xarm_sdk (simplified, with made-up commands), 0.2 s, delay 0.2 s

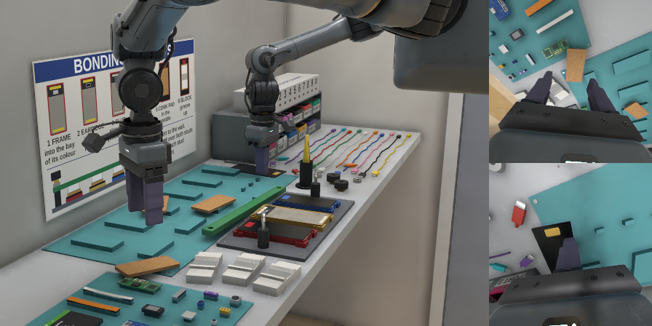R 501 -295 10, 0 0 -100, 12 99 0, 0. L 443 341 112, -1 0 -100, 82 -57 0, 67. Base. Camera -133 1186 476, 40 -87 -27, -91 -42 0
right.set_servo_cartesian([501.1, -294.8, 9.8, 179.9, 0.1, 173.0])
right.set_gripper_position(0)
left.set_servo_cartesian([442.7, 340.6, 112.2, -179.8, 0.2, 55.3])
left.set_gripper_position(610)
base.move(0.0, 0.0, 0.0)

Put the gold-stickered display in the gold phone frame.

right.set_servo_cartesian([496.7, -293.3, 8.8, 179.8, 0.1, 172.4])
left.set_servo_cartesian([442.5, 340.6, 112.2, -179.8, 0.2, 55.3])
base.move(0.1, -0.2, 0.0)
